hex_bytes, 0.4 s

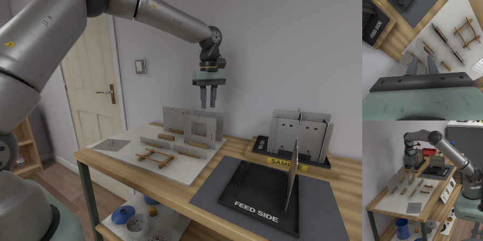R 99 120 602, 0 100 1, -94 1 -33, 26. Base. Camera 304, -1 29 96, 100 2 0

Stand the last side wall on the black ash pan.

37094782F7F680A496C45800800800
